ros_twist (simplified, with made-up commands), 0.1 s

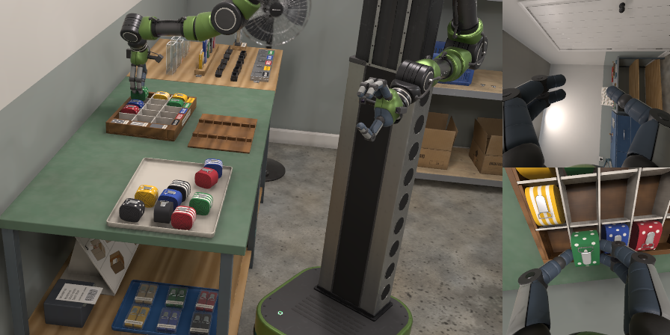R 246 -773 88, 2 1 -100, 84 54 3, 33, tips 0 -25 145, 12 25 146, -12 25 147. L 441 220 349, 99 -6 16, 17 11 -98, 55, tips 0 37 135, 12 -35 135, -12 -36 136. Base. Camera 1642 871 845, -70 -56 -44, -65 76 7

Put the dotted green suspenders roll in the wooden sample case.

right_twist: {linear: {x: -0.002, y: -0.002, z: -0.050}, angular: {x: 0.00, y: 0.00, z: 0.00}}
right_gripper: {position: 0.018}
right_thumb: {thumb_x: 0.000, thumb_y: 0.000, thumb_z: 0.000}
right_index: {index_x: 0.000, index_y: 0.000, index_z: 0.000}
right_middle: {middle_x: 0.000, middle_y: 0.000, middle_z: 0.000}
left_twist: {linear: {x: 0.000, y: 0.000, z: 0.000}, angular: {x: 0.00, y: 0.00, z: 0.00}}
left_gripper: {position: 0.055}
left_thumb: {thumb_x: 0.000, thumb_y: 0.000, thumb_z: 0.000}
left_index: {index_x: 0.000, index_y: 0.000, index_z: 0.000}
left_middle: {middle_x: 0.000, middle_y: 0.000, middle_z: 0.000}
cmd_vel: {linear: {x: 0.000, y: 0.000}, angular: {z: 0.00}}
